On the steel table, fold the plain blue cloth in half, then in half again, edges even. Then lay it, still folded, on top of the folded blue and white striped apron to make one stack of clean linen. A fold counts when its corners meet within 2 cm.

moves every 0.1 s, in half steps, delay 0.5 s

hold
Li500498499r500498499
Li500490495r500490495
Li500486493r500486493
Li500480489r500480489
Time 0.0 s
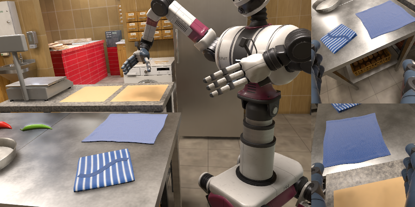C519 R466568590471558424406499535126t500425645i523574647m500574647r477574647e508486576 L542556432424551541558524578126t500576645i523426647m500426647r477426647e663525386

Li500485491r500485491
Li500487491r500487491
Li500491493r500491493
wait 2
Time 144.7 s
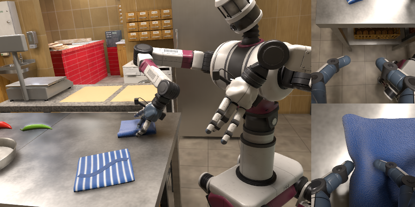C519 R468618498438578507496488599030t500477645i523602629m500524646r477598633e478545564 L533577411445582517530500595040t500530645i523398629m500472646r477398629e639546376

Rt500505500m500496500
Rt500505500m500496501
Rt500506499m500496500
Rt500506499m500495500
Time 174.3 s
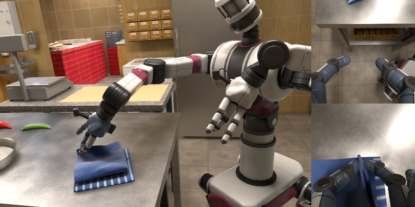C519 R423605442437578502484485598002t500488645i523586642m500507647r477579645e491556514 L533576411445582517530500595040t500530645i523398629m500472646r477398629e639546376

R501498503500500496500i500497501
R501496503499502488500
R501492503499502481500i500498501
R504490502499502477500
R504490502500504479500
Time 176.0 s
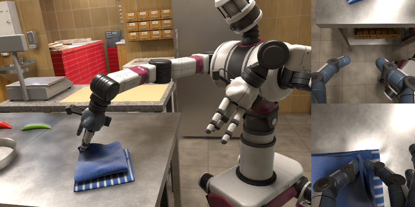C519 R424603443454589503484489598002t500488645i523578645m500507647r477579645e497555506 L533577411445582517530500595040t500530645i523398629m500472646r477398629e639546376

R504496497
R501498498498500499500
hold
hold
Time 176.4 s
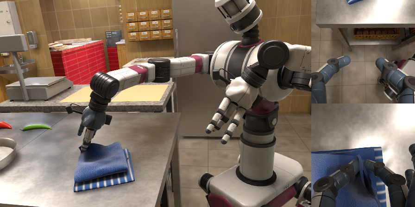C519 R426602442457590500483492598002t500488645i523578645m500507647r477579645e495554508 L533576411445582517530500595040t500530645i523398629m500472646r477398629e639546376

hold
R497504501502500505500
R493508505503500511500
R487514507505500516500
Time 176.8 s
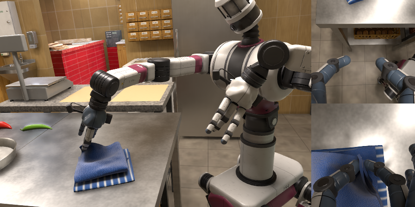C519 R426601442458591499483493598002t500488645i523578645m500507647r477579645e495554508 L533577411445582517530500595040t500530645i523398629m500472646r477398629e639546376

R485518508505498521500
R486522506505498521500
R490522506504498518500
R495522504504498514500
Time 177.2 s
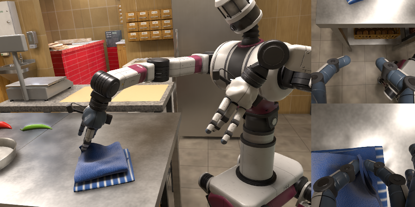C519 R425602442454589500484492598002t500488645i523578645m500507647r477579645e494555510 L533576411445582517530500595040t500530645i523398629m500472646r477398629e639546376

R498520504503498511500
R498516504
R497510501502500505500
hold
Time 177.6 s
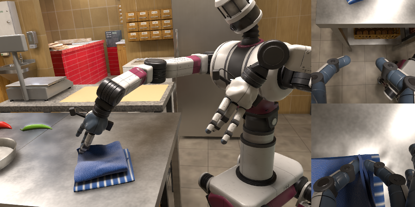C519 R422606444444583502484487598002t500488645i523578645m500507647r477579645e492556513 L533576411445582517530500595040t500530645i523398629m500472646r477398629e639546376

hold
hold
R500500504498500499500m500475486
R499500506496500498500t500510495i500506497m500485492r500506497
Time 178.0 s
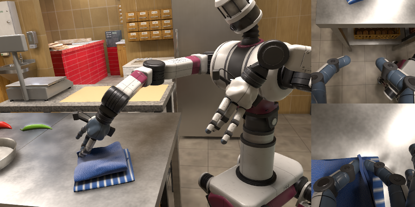C519 R422609444438579503484484597002t500488645i523578645m500507647r477579645e490558515 L533576411445582517530500595040t500530645i523398629m500472646r477398629e639546376

R498500508494500499500t500496498i500517490m500504497r500516490
R498500508494500499500t500486499i500518489m500517499r500517489
R498500508494500499500t500484500m500519500r500513491
R501500507494500499500t500485500i500511491m500517501r500511491
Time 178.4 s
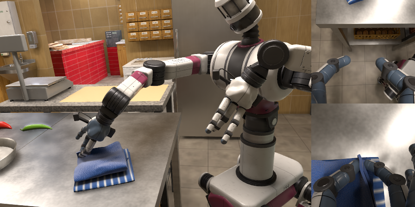C519 R422610444437578503484483597002t500488645i523578645m500507647r477579645e490558515 L533577411445582517530500595040t500530645i523398629m500472646r477398629e639546376

R500500509494500499500t500493501m500507501
R498498508t500497500r500505496
R498500508496500500500m500499500
R499500506494498499500
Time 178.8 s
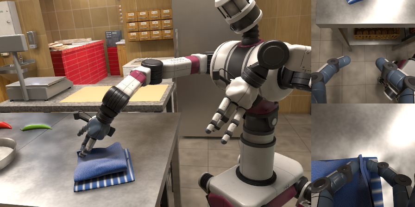C519 R421610446438578500484487598017t500482644i523594636m500516646r477594636e488558519 L533576411445582517530500595040t500530645i523398629m500472646r477398629e639546376

R498500508494500499500
R498500508495500497500
hold
hold
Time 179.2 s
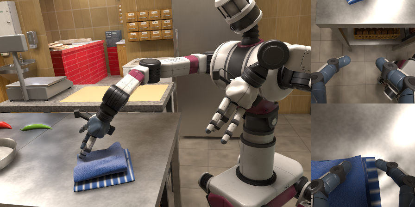C519 R421609447438579497484491598038t500472645i523602630m500527647r477602629e486557523 L533576411445582517530500595040t500530645i523398629m500472646r477398629e639546376

R500500500
hold
hold
R500490500
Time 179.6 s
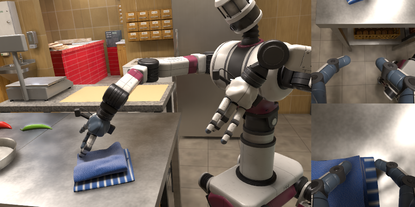C519 R421609449439579494484495599037t500472645i523602629m500526647r477603629e484557526 L533577411445582517530500595040t500530645i523398629m500472646r477398629e639546376

R499478502
R499462502
R501454503
R501448503
R498450504
R498458504
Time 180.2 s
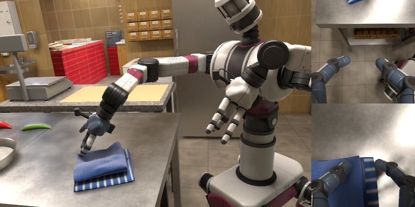C519 R421608449439579494484495599037t500472645i523602629m500526647r477603629e484557527 L533577411445582517530500595040t500530645i523398629m500472646r477398629e639546376

R499470502
R500484500
R500494500
hold
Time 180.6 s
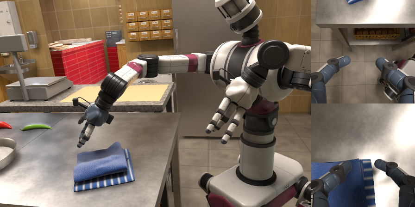C519 R421599449439579494484495599037t500472645i523602629m500526647r477603629e484552528 L533576411445582517530500595040t500530645i523398629m500472646r477398629e639546376

hold
R498514504
R496530507
R493548512
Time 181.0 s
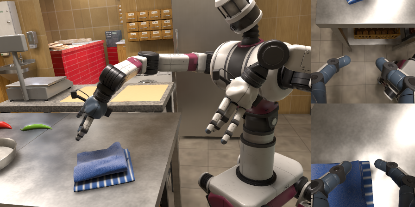C519 R421593450439579494484495599037t500472645i523602629m500526647r477603629e484549528 L533577411445582517530500595040t500530645i523398629m500472646r477398629e639546376

R492556514
R495554513
R497544510
R499538506
R498530504
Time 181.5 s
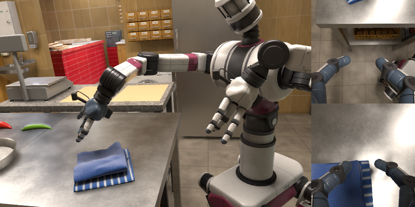C519 R420596450439579494484495599037t500472645i523602629m500526647r477603629e484550529 L533576411445582517530500595040t500530645i523398629m500472646r477398629e639546376

R499522502
R500516500
hold
R500504500
